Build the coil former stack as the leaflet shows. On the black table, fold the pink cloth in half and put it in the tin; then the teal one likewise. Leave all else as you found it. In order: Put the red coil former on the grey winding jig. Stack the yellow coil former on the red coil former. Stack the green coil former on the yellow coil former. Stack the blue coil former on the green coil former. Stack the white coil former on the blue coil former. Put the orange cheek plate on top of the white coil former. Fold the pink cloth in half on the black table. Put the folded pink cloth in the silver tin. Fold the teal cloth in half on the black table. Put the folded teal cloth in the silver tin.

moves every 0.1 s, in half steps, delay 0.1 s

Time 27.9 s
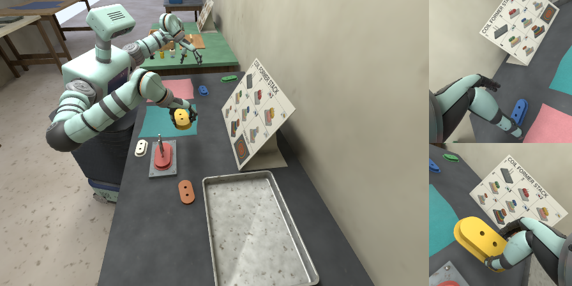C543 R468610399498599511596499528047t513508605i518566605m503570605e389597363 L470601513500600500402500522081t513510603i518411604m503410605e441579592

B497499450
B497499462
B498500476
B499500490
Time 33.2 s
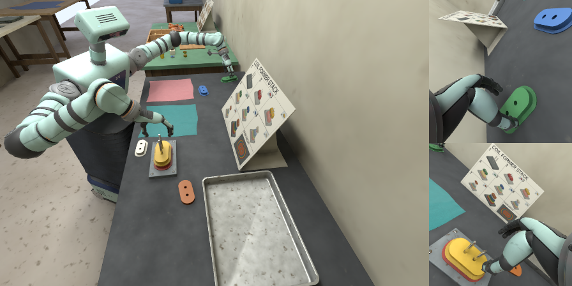C543 R452609382500599513599498515064t513501604i518577606m503578605e365597356 L523636563518598508457500590060t513497605i518425605m504424605e437595598

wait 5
R497500499 L497500499
hold
hold
hold
L496512502
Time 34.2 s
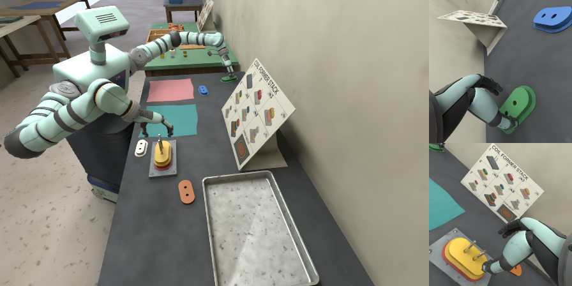C543 R452609382500599513599498515064t513501604i518577606m503578605e365597356 L523636563518598509457500590060t513497605i518425605m504424605e437595598

L495524503499500498500t500497500i500503500m500503500
L496526502t500495500i500506500m500505500
L498524501t500495500m500505500
L498516501t500495500i500506500m500505500
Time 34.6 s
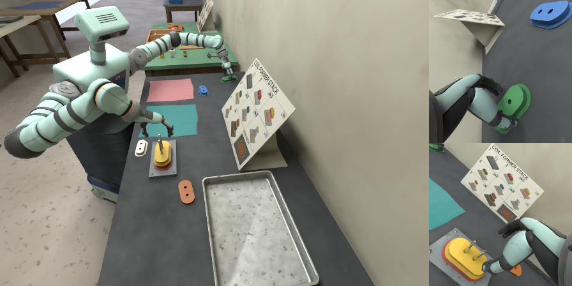C543 R452609382500599513599498515064t513501604i518577606m503578605e365597356 L522640563518598508457500590056t513495605i518427605m504426605e436596599

L497510499t500496500i500505500m500505500
L497506499t500496500i500505500m500505500
L498504501t500496500i500505500m500505500
L498502501t500496500i500499500m500505500
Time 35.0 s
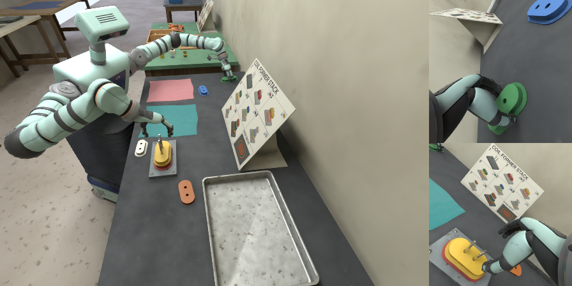C543 R452609382500599513599498515064t513501604i518577606m503578605e365597356 L522643563518598508457500590045t513490605i518433605m504432605e437597599

Lt500501500i500499500m500505500
Lt500500499i500501500m500501500
Lt500490499i500508499m500503499
Lt501478496i500514498m500506498
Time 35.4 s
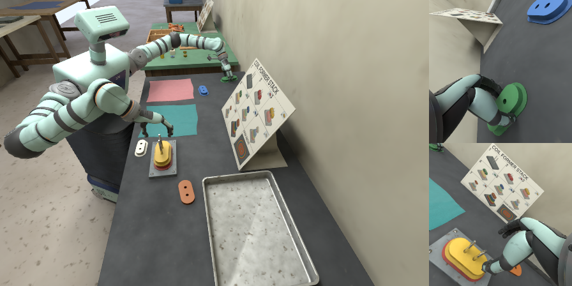C543 R452609382500599513599498515064t513501604i518577606m503578605e365597356 L522643563518598508457500590043t513490604i518434605m504436606e437597599

Lt502471493i500518496m500509497
L498500501m500508498
L498488501t502471493i499520496m500509498
L496476496i499519496
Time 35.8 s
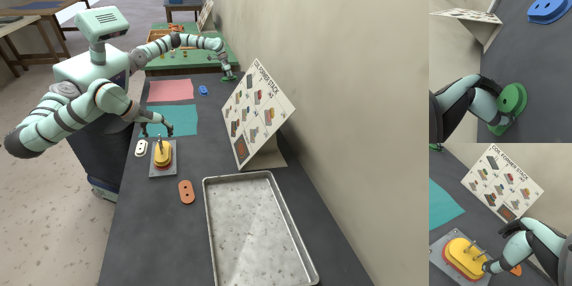C543 R452609382500599513599498515064t513501604i518577606m503578605e365597356 L522643563518598508457500590040t512488604i518435605m503436605e436597599

L487464473500494500500m500510497
L474460448500488500500
L465466426500482500500
L460474411500478500500
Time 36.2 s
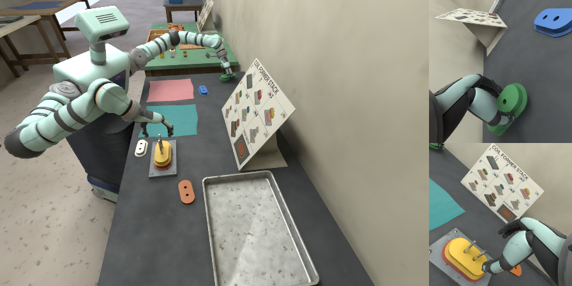C543 R452609382500599513599498515064t513501604i518577606m503578605e365597356 L520637557518598509453500588040t512488604i517435606m503436605e435593600

L457478405500478500500
L455478406498478501500
L455478406498478501500e523506484
L457478405498478501500e537512472
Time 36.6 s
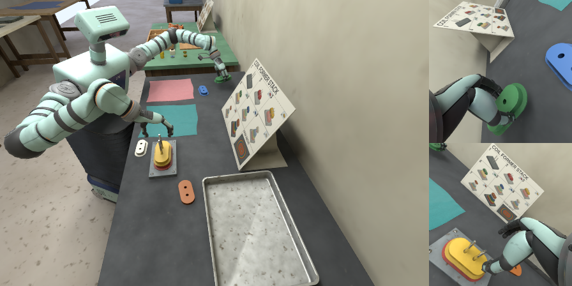C543 R452609382500599513599498515064t513501604i518577606m503578605e365597356 L511631537516598513439500579040t512488604i517435606m503436605e436590599

L458478407498478501500e546518463
L457478405498478501500e554520452
L457478405498478501500e558516442
L457480405498478501500
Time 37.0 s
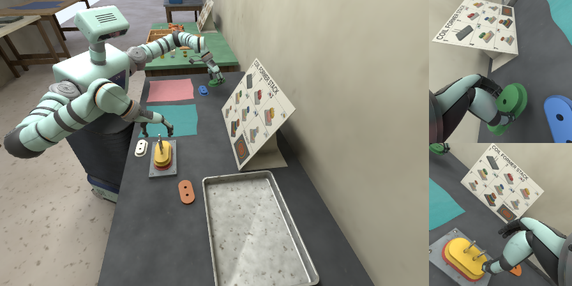C543 R452609382500599513599498515064t513501604i518577606m503578605e365597356 L501627516514598515427500568040t512488604i517435606m503436605e445593591

L458478407498478501500
L456478408500478500500
L457478405500478500500
L457478405498476501500
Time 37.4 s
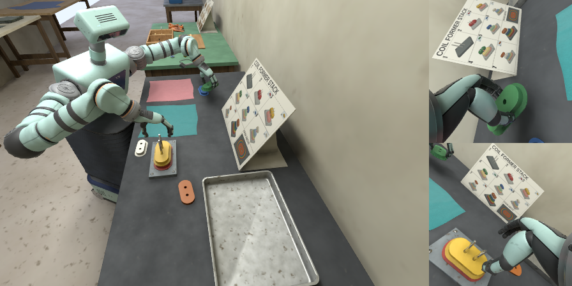C543 R452609382500599513599498515064t513501604i518577606m503578605e365597356 L492622496511598517416500555040t512488604i517435606m503436605e458594574

L456478408498476501500
L456478408500478500500
L456480408499478498500
L456480408497478499500
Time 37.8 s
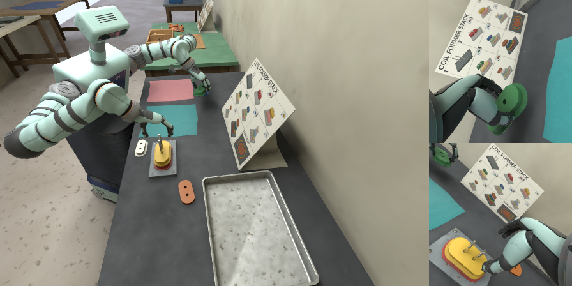C543 R452609381500599513599498515064t513501604i518577606m503578605e365597356 L483617475507598519408499539040t512488604i517435606m503436605e464585550

L458478407498478501500
L459478409500478500500
L460480415497480499500e468466395
L462482425497482499500e468476409
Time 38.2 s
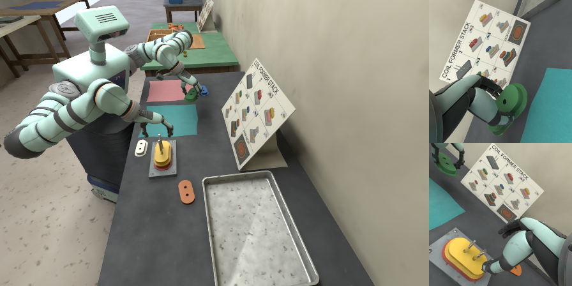C543 R452609381500599513599498515064t513501604i518577606m503578605e365597356 L474613454504598520403499523040t512488604i517435606m503436605e460574525

L473488446498488501500
L484490468500494500500
L492496488
L497498499497500499500
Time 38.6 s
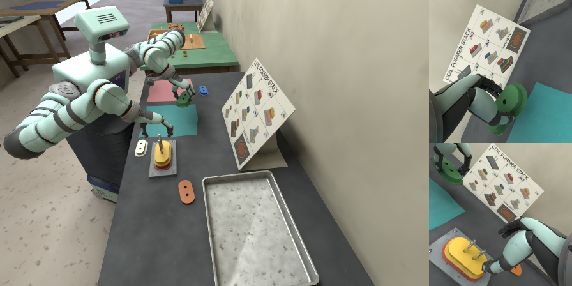C543 R452609381500599513599498515064t513501604i518577606m503578605e365597356 L468610441502598520401499513040t512488604i517435606m503436605e454570510

hold
hold
hold
L497500504500498500500
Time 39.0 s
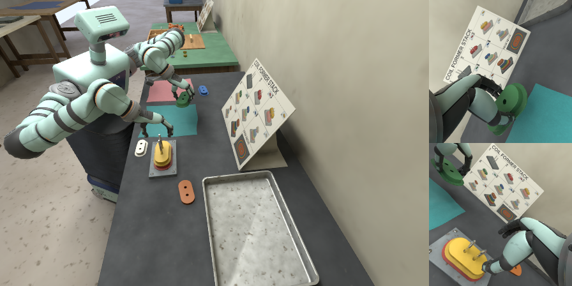C543 R452609381500599513599498515064t513501604i518577606m503578605e365597356 L468610440502598519401500513040t512488604i517435606m503436605e454570510

B500498501
L498500501 B500491503
B499481507
B499470512
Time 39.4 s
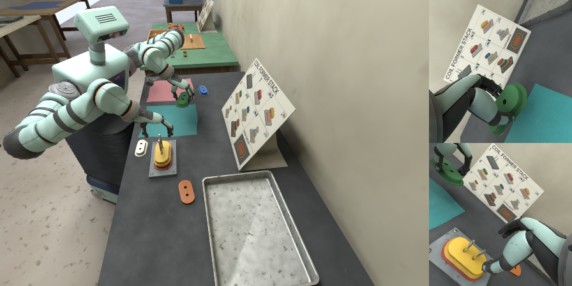C543 R452609380500599513599498515064t513501604i518577606m503578605e365597355 L467610440502598519401500511040t512488604i517435606m503436605e453569508

B499461516
B499453519
B499446521
B499441523
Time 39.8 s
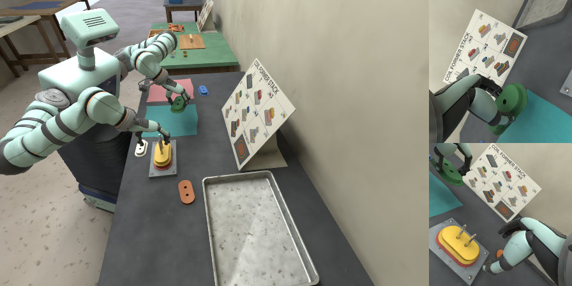C543 R451609369499599513598498520064t513501604i518577606m503578605e365597341 L463610429501598519400500506040t512488604i517435606m503436605e446569499

B499437525
B499435526
B498433527
B498433526
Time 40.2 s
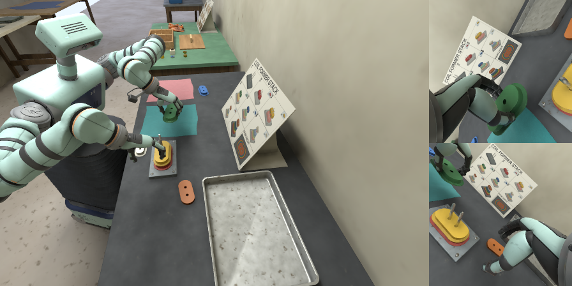C543 R451609352498599513596498528064t513501604i518577606m503578605e367597318 L458610413499598519400500499040t512488604i517435606m503436605e436569481

B499436525
B499440524
B499446522
B499452519
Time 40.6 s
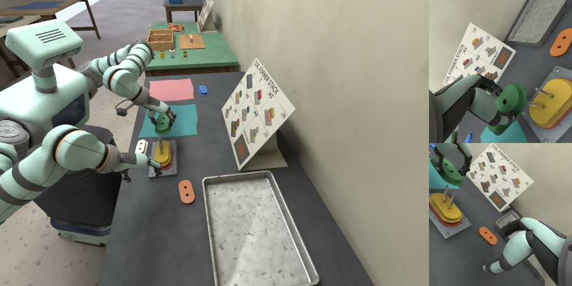C543 R451609335497599513594498535064t513501604i518577606m503578605e370597295 L454610396498598519400500491040t512488604i517435606m503436605e426569463

L497498505500500500500 B499460515
B499469512
L499498506 B499478509
B500488505
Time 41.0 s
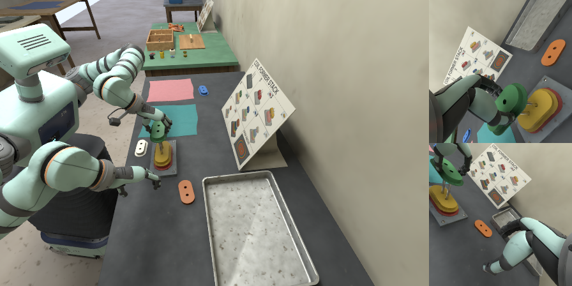C543 R452609325497599513592498539064t513501604i518577606m503578605e374597280 L452610386497598519401500486040t512488604i517435606m503436605e421569450

hold
hold
hold
hold
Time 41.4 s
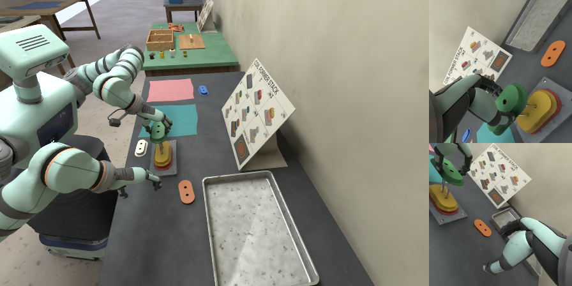C543 R453609325496599512592498540064t513501604i518577606m503578605e374597277 L452610386497598519401499486040t512488604i517435606m503436605e420569448

hold
hold
L498500502
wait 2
L497508496502498498500
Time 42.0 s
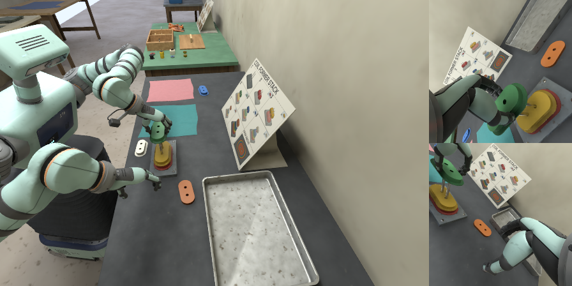C543 R452609324497599512592498540064t513501604i518577606m503578605e374597277 L452610385497598519401500486040t512488604i517435606m503436605e420569448

L499516494502496498500
L499522494
L498524498500498498500
L496524501
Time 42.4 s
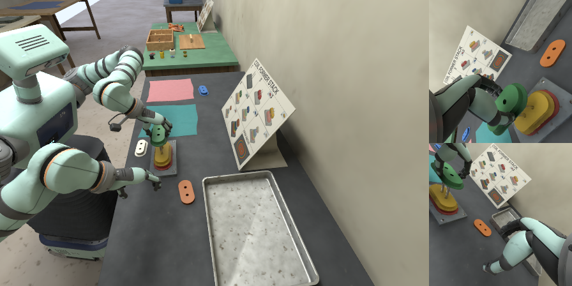C543 R452609324497599513592498540064t513501604i518577606m503578605e374597277 L452613384497598520401501484040t512488604i517435606m503436605e420570446

L498524502500500500500
L498532502
L498540502
L498550502
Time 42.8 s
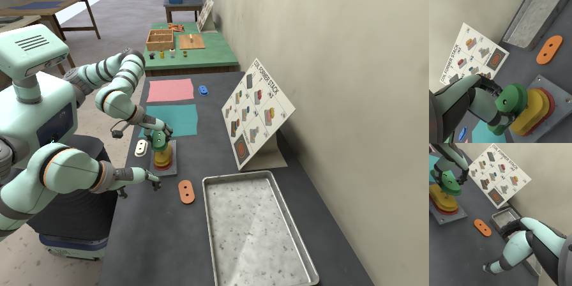C543 R452609324497599513592498540064t513501604i518577606m503578605e374597277 L452619384498598520401501484040t512488604i517435606m503437605e422573446

L498556502e514542499
L498544502
L500528500t501478496i500515497m500507499
L498514500t500492499i500505499m500502499
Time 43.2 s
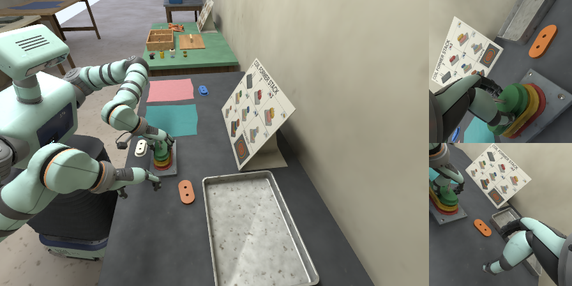C543 R452609324496599513592498540064t513501604i518577606m503578605e374597277 L452630384498598520401501484040t512488604i517435606m503437605e424580446

L498506502t500501500i500499500m500499500
Lt500501500i500498500m500499500
Lt500502500i500497500m500498500
Lt500502500i500496500m500498500
Lt501505500i500492500m500494500
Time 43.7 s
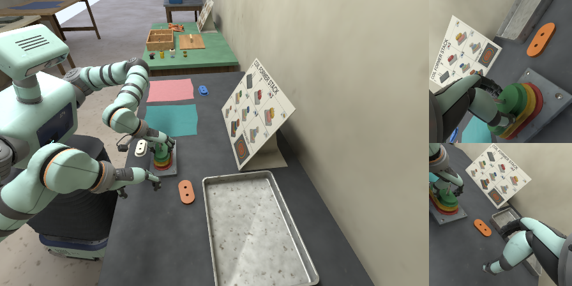C543 R452609324497599513592498540064t513501604i518577606m503578605e374597277 L452631384498598520401501484044t512491604i517435605m503434605e424581446

Lt501507500i500488500m500492500
Lt501505500i501488500
Li501496500
L498494502i500501500
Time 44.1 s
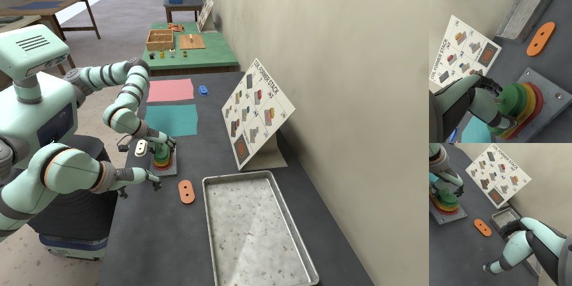C543 R452609324496599513592498540064t513501604i518577606m503578605e374597277 L452632384498598520401501484059t512496604i518423606m503427605e424581446

L498482502i500503500
L501474516t500499500
L507472543
L513480573496498499500i500501500
